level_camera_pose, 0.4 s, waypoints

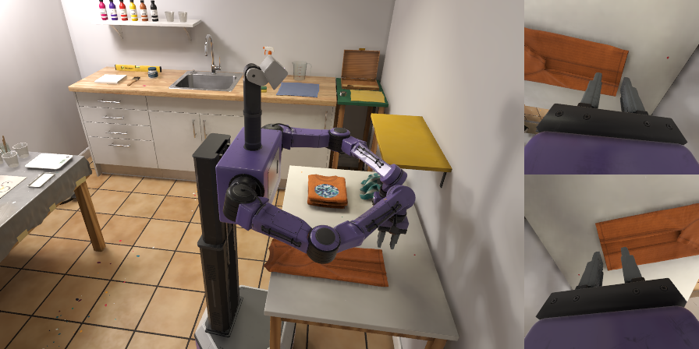R 451 903 973, -5 100 0, -99 -5 15, 34. L 468 905 1104, -5 100 1, 99 5 -15, 36. Base. Camera 1094, 0 53 85, 100 0 0
R613726493495600500401495515034 L617726526495600501599505485036 B500500500

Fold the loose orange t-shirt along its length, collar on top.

R613751493 L617752526
